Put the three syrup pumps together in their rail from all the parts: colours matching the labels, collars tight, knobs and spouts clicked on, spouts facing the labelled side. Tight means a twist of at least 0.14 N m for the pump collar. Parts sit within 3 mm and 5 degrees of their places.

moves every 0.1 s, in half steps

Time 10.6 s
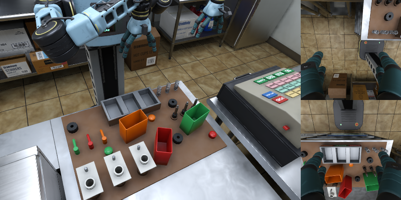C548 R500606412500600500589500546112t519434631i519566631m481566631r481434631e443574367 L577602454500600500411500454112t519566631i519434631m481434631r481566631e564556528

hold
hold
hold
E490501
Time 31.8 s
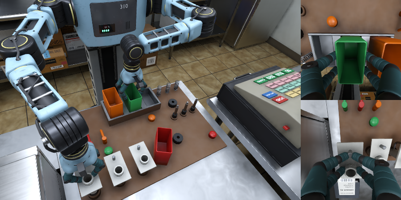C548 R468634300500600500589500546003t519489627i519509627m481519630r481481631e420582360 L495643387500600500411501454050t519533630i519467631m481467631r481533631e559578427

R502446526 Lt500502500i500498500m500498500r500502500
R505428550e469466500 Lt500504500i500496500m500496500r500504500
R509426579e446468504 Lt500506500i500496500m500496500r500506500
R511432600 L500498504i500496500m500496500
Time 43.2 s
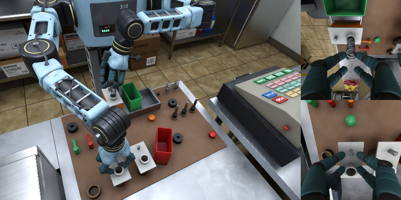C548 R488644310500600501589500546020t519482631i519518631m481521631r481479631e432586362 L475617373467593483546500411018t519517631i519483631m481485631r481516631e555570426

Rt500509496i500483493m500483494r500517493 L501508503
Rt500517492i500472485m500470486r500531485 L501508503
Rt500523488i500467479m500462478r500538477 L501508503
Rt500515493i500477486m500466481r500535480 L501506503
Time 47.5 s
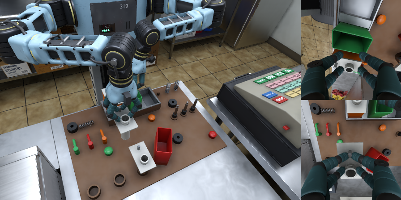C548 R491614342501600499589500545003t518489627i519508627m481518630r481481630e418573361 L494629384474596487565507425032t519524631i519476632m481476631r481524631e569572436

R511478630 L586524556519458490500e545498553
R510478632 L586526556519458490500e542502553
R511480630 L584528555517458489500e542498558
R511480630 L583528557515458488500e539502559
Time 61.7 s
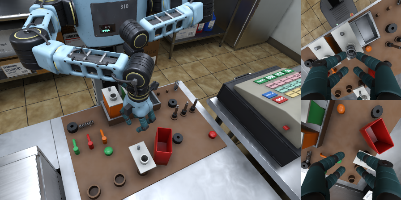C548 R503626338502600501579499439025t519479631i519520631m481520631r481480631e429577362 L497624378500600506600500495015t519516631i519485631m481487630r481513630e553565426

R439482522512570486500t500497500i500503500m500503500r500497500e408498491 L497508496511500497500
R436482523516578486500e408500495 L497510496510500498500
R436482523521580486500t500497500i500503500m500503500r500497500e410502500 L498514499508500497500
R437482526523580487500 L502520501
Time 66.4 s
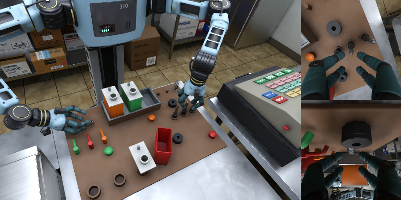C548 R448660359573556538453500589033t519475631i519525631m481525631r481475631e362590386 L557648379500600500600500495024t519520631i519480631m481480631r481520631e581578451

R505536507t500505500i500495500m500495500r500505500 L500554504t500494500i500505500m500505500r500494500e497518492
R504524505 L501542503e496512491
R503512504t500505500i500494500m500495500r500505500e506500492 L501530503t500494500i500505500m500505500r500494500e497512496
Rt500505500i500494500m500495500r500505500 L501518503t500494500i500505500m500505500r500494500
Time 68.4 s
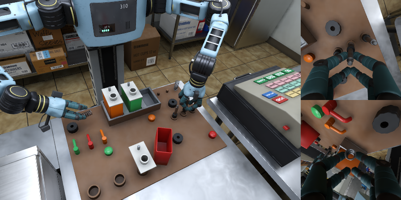C548 R449644360570564532431549553016t519484631i519516631m481509628r481491628e358586392 L557649379500600500600500495006t519510630i519488631m481494628r481505628e581578451

R510448507433446481500t500503499i500496498m500504501r500496501
R512448508435446482500t500502499i500496499m500504501r500496501
R513448509437446483500
R515450510437444483500t500505499i500492498m500498500r500502500
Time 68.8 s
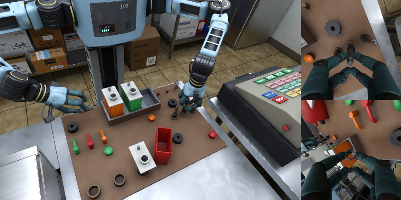C548 R451637361567568529427567512017t519483631i519517631m481512629r481488629e356585394 L557649379500600500600500495006t519510630i519488631m481494628r481505628e581578451

R518452514436444485500t500508498i500488496m500493498r500507498
R521454516436444485500t500509497i500486495m500492497r500508497
R527458518438442486500t500507497i500489496m500496498r500504498
R531462518438440488500t500504498i500492497m500502500r500498500
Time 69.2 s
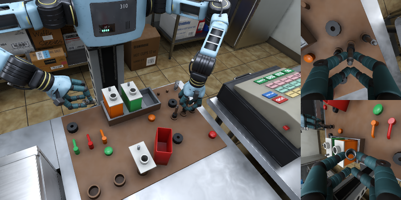C548 R454629363564573524438568461015t519484631i519516631m481507627r481493628e356584394 L557649379500600500600500495006t519510630i519488631m481494628r481505628e581578451

R535468520440440489500t500503499i500494498m500505501r500496501
R538474522440440489500t500502500i500496499m500505502r500495502
R541480526440440489500t500504499i500493498m500502501r500498501
R543482527442438490500t500506498i500491497m500498500r500502500
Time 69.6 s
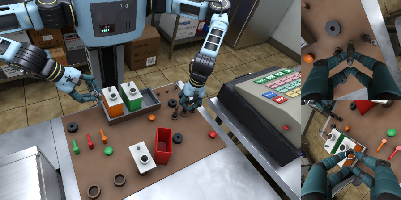C548 R462624367561577519467546417016t519483631i519516631m481511629r481489629e359584390 L557649379500600500600500495006t519510630i519488631m481494628r481505628e581578451

R544486528441436492500
R544488528443436493500
R544492528445438494500t500505499i500493498m500500501r500499500e531492462 Le498500499
R541496526451444495500t500504499i500494498m500502501r500498501
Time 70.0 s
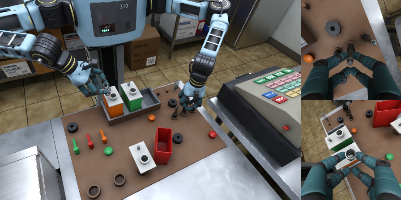C548 R469623371557581515504515401016t519484631i519516631m481509629r481491629e363584384 L557649379500600500600500495006t519510630i519488631m481494628r481505628e581578451

R535500523459454497500t500503499i500495498m500503501r500496501
R523502516474470498500t500502499i500496499m500504501r500496501
Rt500502500i500497499m500504501r500496501
hold
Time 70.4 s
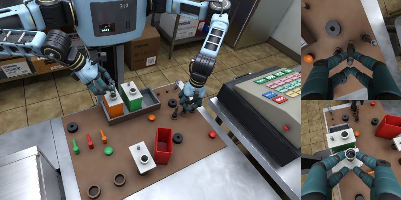C548 R473623373556582512521500402017t519483631i519517631m481513630r481487630e367583380 L557649379500600500600500495006t519510630i519488631m481494628r481505628e581578451

Rt500504499i500493498m500498500r500502500
Ri500494498m500498499
Rt500503499i500495499m500499500r500501500
Rt500502499i500496499m500501500r500498500
Ri500497499m500502500 Lt500489495
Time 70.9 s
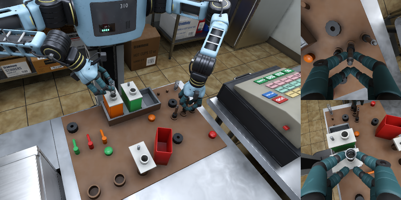C548 R473623373556582512521500402017t519484631i519517631m481512630r481489630e367583380 L557649379500600500600500495006t519510630i519488631m481494628r481505628e581578451

R499500502m500503501r500497501
Rm500502501r500499501
R499500502499500502500t500504499i500493498m500498499r500503499
Ri500492498m500496499
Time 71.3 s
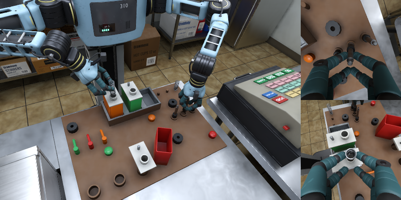C548 R473623373556582512521500402017t519484631i519517631m481513630r481487630e367583380 L557649379500600500600500495006t519510630i519488631m481494628r481505628e581578451

hold
Ri500494498m500499500
Rt500503499i500495498m500501500r500499500
R500502504i500497499m500503501r500497501
R502506505499500502500t500502499m500503501
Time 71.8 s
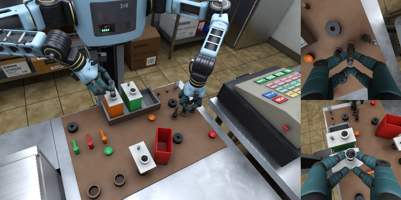C548 R473623373555582512521500402017t519484631i519517631m481513630r481488630e367583380 L557649379500600500600500495006t519510630i519488631m481494628r481505628e581578451

R502510505498500504500t500502500i500497499
R502512505i500496498m500501500
R501510503t500504499i500494498m500498499r500502499
R501508503i500495499m500499500r500501500
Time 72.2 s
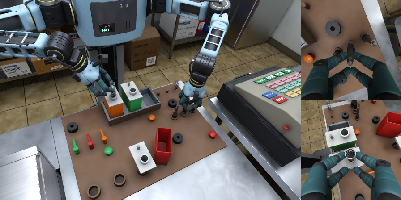C548 R473625373554583511521500402017t519484631i519516631m481513630r481487630e368583379 L557649379500600500600500495006t519510630i519488631m481494628r481505628e581578451

R499508502t500503499i500496499
R499508502t500502499i500497499m500501500r500499500
R499508502m500502500
R499506502t500501500r500498501
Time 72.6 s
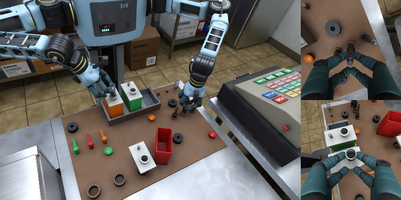C548 R473627373554583511521500402017t519484631i519517631m481514630r481487630e368584379 L557649379500600500600500495006t519510630i519488631m481494628r481505628e581578451

R499506502t500502499i500495498m500501500r500500501
Rt500505499i500492498m500496499r500503499
hold
Rr500503499
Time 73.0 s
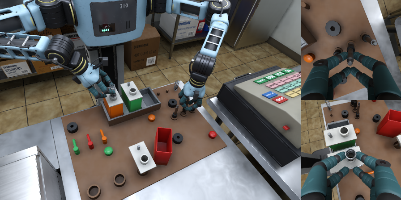C548 R473628373554583511521500402016t519484631i519516631m481512629r481489629e368584379 L557649379500600500600500495006t519510630i519488631m481494628r481505628e581578451

Rt500504499i500494498m500499500r500501500
Rt500503499i500495499m500502501r500499501
R501500503t500502499i500497499m500503501r500497501
R500508504m500503501r500497501
R500518504t500501500i500497499m500503501
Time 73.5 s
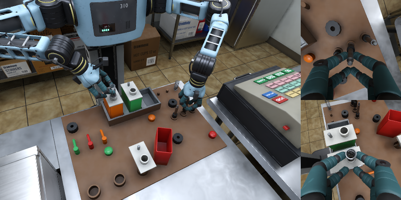C548 R473628373554583511521500402017t519484631i519517632m481513630r481488630e368584379 L557649379500600500600500495006t519510630i519488631m481494628r481505628e581578451

R498526504r500498501
R499526502i500498499r500499500
R499518502t500501500i500499500m500499500
Rt500499499i500501500m500500499
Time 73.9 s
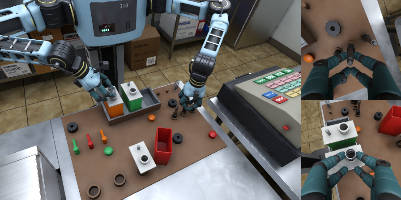C548 R473632373554583511521500402018t519483632i519517632m481515631r481486631e368585379 L557649379500600500600500495006t519510630i519488631m481494628r481505628e581578451

R499500502t500497500i500503500m500502500r500497500
Rt500495500i500505500m500505500r500495500
Rt500496500i500505500m500506501r500494501
R502496501r500495500 L499496502
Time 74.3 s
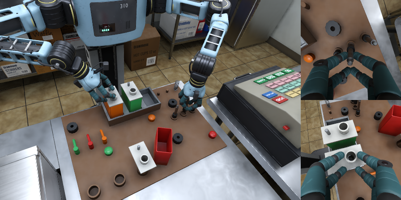C548 R473633373554583511521500402025t519479631i519521632m481517631r481483631e368585379 L557649379500600500600500495006t519510630i519488631m481494628r481505628e581578451

R506478497i500501499m500503500 L499480502
R512460490497498501500t500501500i500499499r500499500 L495458502500502500500
R525452473493490505500 L484432501500508500500
R539456459487478511500m500499500e565480448 L470410502500514500500e496484495
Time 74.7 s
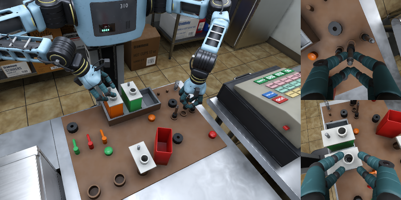C548 R475628371553584511523498403027t519479631i519522631m481521631r481479631e370584377 L556643379500600500600500494006t519510630i519488631m481494628r481505628e581576451

R550464447485470517500t500504499i500493499m500493499r500506499 L448404500502522501500e485462485
R555474443483466520500t500501500i500499500m500501500r500500501 L428410501502526501500
R557482442483464520500m500501500r500500501 L408422499502530501500
R556488439483462520500r500498500 L394434501502530501500
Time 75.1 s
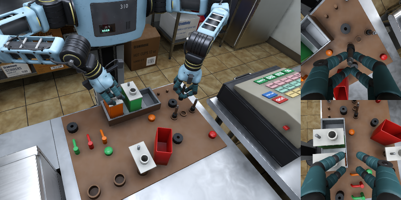C548 R484623361541590513542494409023t519480631i519519631m481520631r481481631e386581367 L545628379500600500598500480006t519510630i519488631m481494628r481505628e578570448

R556494439484462519500 L386448502502530501500
R558498440485460519500e607480472 L382458502502528501500
R558500440485460519500 L379466503502528501500
R558502440487460520500 L379468503501530503500
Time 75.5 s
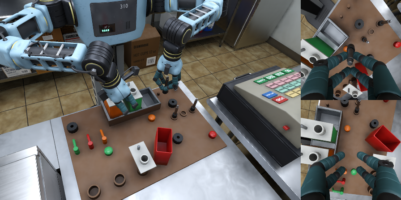C548 R494622350527595514563493423024t519480631i519520631m481520631r481480631e405578361 L525620378500600501593500463006t519510630i519488631m481494628r481505628e570565440

R556508439488460519500 L382472502501530503500
R555514441491460518500 L389476501501526503500
R545522452492466516500 L409486502501520503500
R534530466494474512500 L433494503499514502500t500490496i500520490
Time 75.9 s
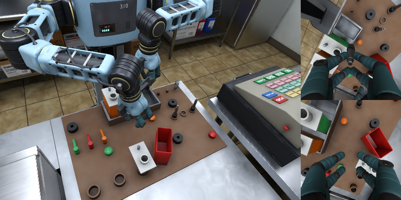C548 R502624341514598514578498438024t519480631i519520631m481520631r481480631e425577361 L508616378500600502587501450006t519510630i519488631m481494628r481505628e561563432

R519524481494484508500 L461498502499508502500
hold
hold
hold
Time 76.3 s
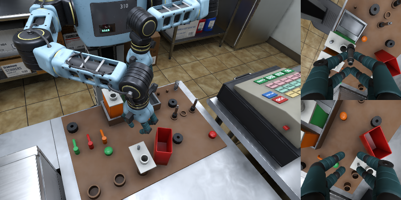C548 R505627337508599513584500446024t519480631i519520631m481520631r481480631e431578362 L501616378499600502584502446006t519511631i519488630m481494628r481505628e558563430

R499500502
R499500502500500500500 Li500518491m500511495
hold
hold
L491502504
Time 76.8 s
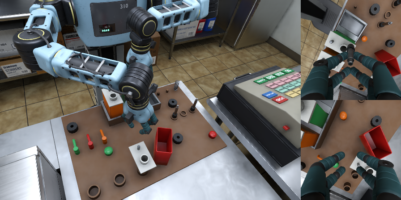C548 R505627337508599513584500446024t519480631i519520631m481520631r481480631e431578362 L501616378499600502584502446006t519511631i519488630m481494629r481505628e558563430

L479506505
L469510507499500497500t500490496r500489495
L465512507
L470510505
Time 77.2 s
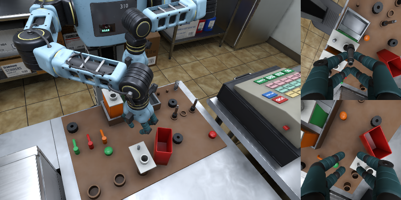C548 R505628337508599513584500446024t519480631i519520631m481520631r481480631e431578362 L497617379500600501584501446006t519511631i519488630m481494629r481505629e555563428

L478508504i500517492m500510495
L488506505t500491496r500490495
L495504504m500509495
L498504504i500516492
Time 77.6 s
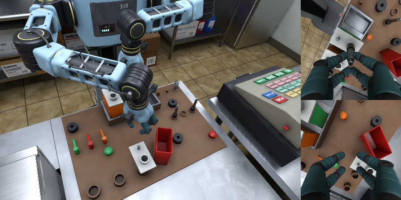C548 R505628337508599513584500446024t519480631i519520631m481520631r481480631e431578362 L494619379500600501584501446006t519511631i519488630m481494629r481505629e554563427

L499504502
L499506502t500490496i500517492m500510495r500489495
L501506503t500489496i500518491m500511495r500489494
L501506503
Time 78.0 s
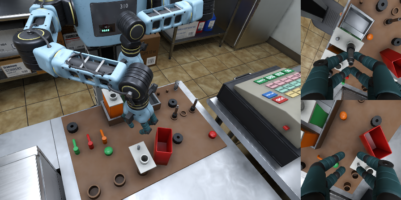C548 R505627337508599513584500446024t519480631i519520631m481520631r481480631e431578362 L494620379500600501584501446006t519511631i519488630m481494629r481505629e554564426

L501506503
L501508503
L501508503t500490496i500517492m500510495r500490495
Lt500491497i500516493m500509496r500491496
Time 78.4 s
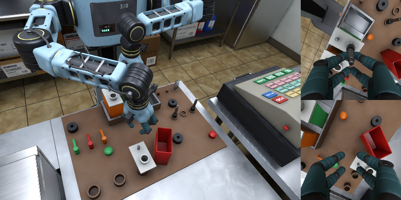C548 R505628337508599513584500446024t519480631i519520631m481520631r481480631e431578362 L494621379500600501584501446006t519511631i519488630m481494629r481505629e554564426

Li500515493m500508496r500492496
hold
L498498504t500492497i500513494m500507497r500493497
Lt500493497i500512495m500506498r500494497
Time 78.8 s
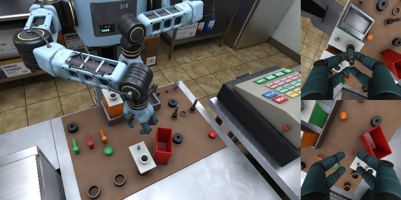C548 R505628337508599513584500446024t519480631i519520631m481520631r481480631e431578362 L495622379500600501584501446007t519511631i519488630m481493629r481505629e554564426

Li500511495m500505498r500495497
Lt500494498i500511496m500504498r500495498
L499502502i500510496r500496498
L501510503i500511496r500495498
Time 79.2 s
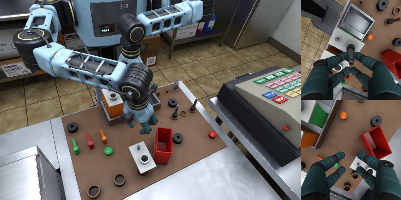C548 R505627337508599513584500446024t519480631i519520631m481520631r481480631e431578362 L494622379500600501584501446007t519511631i519488631m481493629r481506629e554564426

L501522503
L501530503
L499536502
L499534502t500494498i500509496m500503499r500497499
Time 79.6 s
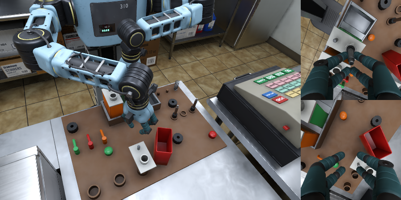C548 R505628337508599513584500446024t519480631i519520631m481520631r481480631e431578362 L494626379500600501584501446007t519511632i519488631m481493629r481506629e554566426

L500532504t500496498i500507497m500502499r500498499
L500520504t500499499i500502499m500501499r500499499
L501508503t500501500i500499500m500499500r500501500
Lt500503500i500497500m500497500r500503500
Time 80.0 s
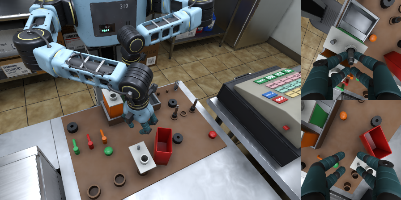C548 R505627337508599513584500446024t519480631i519520631m481520631r481480631e431578362 L494630379500600501584501446009t519512631i519487631m481492629r481507629e554568425

Lt500505500i500495500m500495500r500505500
Lt500507500i500493500m500493501r500509501
R502500505 L501496503t500504500i500497500m500493501r500509501
R514502516 L500478504m500494501r500507501
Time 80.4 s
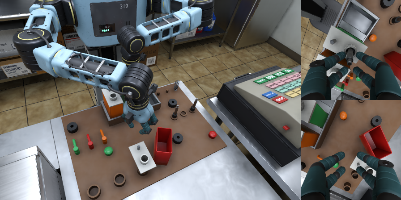C548 R505628337508599513584500446024t519480631i519520631m481520631r481480631e431578362 L494630379500600501584501446020t519518631i519482631m481487629r481513630e554568425

R531506532 L502456505t500502500i500498500m500494501r500506501
R555512555 L508432515498498499500
R572518574e554504517 L517418527500494500500t500503500i500496500m500495501r500505501
R586522585e569502524 L532432546500492500500
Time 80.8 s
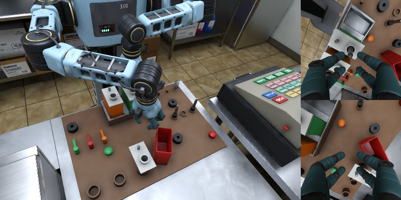C548 R511629343508599513584500446024t519480631i519520631m481520631r481480631e436579363 L495623380500600501584500447025t519520631i519480631m481481631r481519631e556564428

R591524590 L545458562500492500500t500503499i500496500m500496500r500504500e551476549
R593524591 L559496578500490500500t500503500m500497500e568490560
R590526592 L568524587500490500500t500504500i500497500m500496500r500504500
R589526589 L577544590502490501500
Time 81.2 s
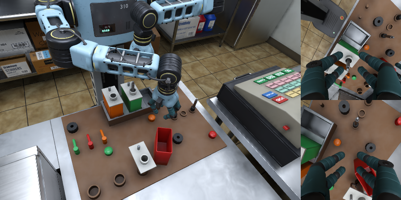C548 R529634360508599513584501446024t519480631i519520631m481520631r481480631e450579369 L505617392500600500588500452033t519525631i519475631m481476631r481524631e566561437

R583528584 L584552586503490499500t500504500i500496500m500496500r500504500
R568526569 L591556577503488499500i500497500
R548524552 L596558566503488499500
R525516531 L602558555503488499500
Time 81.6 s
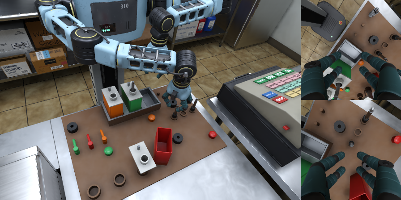C548 R542639372507599513584501446024t519480631i519520631m481520631r481480631e462583378 L520627406500600500591500458040t519528631i519472631m481472631r481528631e580567453

L605560545501488498500
L605566537501488498500
R497498501 L599574531501488498500
L584588525501488498500
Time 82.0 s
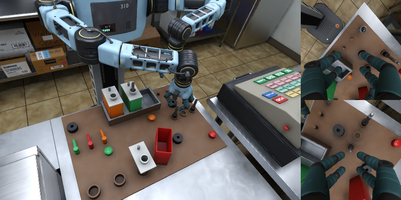C548 R543640374508599513584500446024t519480631i519520631m481520631r481480631e463583379 L538638412499600500593501464040t519528631i519472631m481472631r481528631e587575471

L564596520501490498500e509536543
L540588514501492498500
L519570507
L506544505499498497500
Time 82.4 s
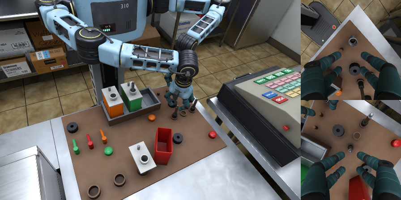C548 R543640374508599513584500446024t519480631i519520631m481520631r481480631e463583379 L547653415499600501595501469040t519528631i519472631m481472631r481528631e589580476

hold
hold
L497500501
hold
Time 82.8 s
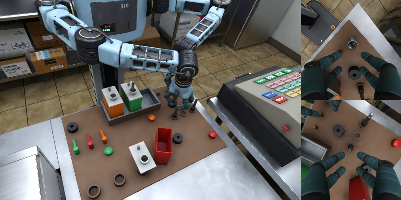C548 R543640374508599513584500446024t519480631i519520631m481520631r481480631e463583379 L548655415500600500595500469040t519528631i519472631m481472631r481528631e589581476

hold
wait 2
R493498501 L496498500
hold
hold
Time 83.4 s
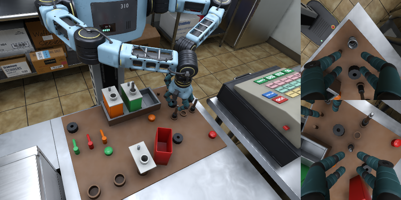C548 R543640374508599512584500446024t519480631i519520631m481520631r481480631e462583378 L547655415500600500595500469040t519528631i519472631m481472631r481528631e589581476

hold
R497500501
hold
hold
R497514501
